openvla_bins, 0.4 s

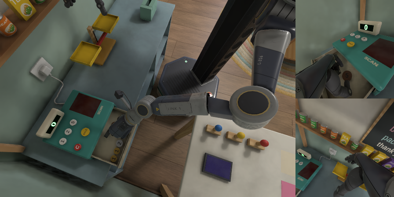R -185 -273 423, -8 58 81, -95 -29 11, 96, tips 15 -12 123, 21 106 124, 4 106 125, -13 107 122, -28 104 102. L -155 123 660, -35 11 93, 61 -73 31, 29, tips 16 -16 107, 16 -78 107, 6 -43 74, -10 -40 66, -22 -39 60. Camera 696, 1 -38 -93

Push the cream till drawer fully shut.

128 128 128 128 128 128 255 128 128 128 128 128 128 128 128 128 128 128 128 128 128 128 164 134 99 140 90 100 79 128 128 128 128 128 128 128 128 128 128 128 128 128 128 128
